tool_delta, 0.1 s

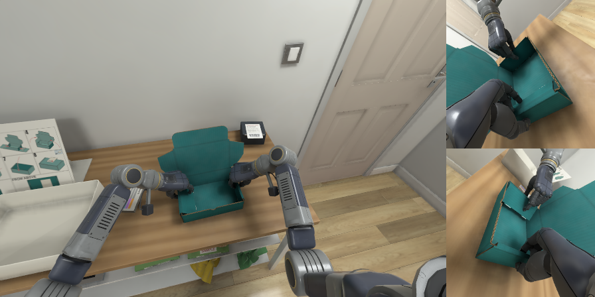R 55 613 421, -9 98 16, -99 -10 5, 0, tips 11 39 123, 17 56 123, 7 45 62, -10 43 56, -22 41 51. L -156 609 382, 1 98 17, -93 8 -37, 18, tips 15 -27 124, 15 -77 125, 7 -43 71, -10 -40 64, -22 -39 57. Base. Camera 658, 0 69 72, 100 0 0

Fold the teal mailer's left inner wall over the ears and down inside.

R502500508500501500500t507532484i503477488m500500500r500500500l500500500 L499503500505501499482t501491498i501509499m500500498r499499499l500500499 B500500500
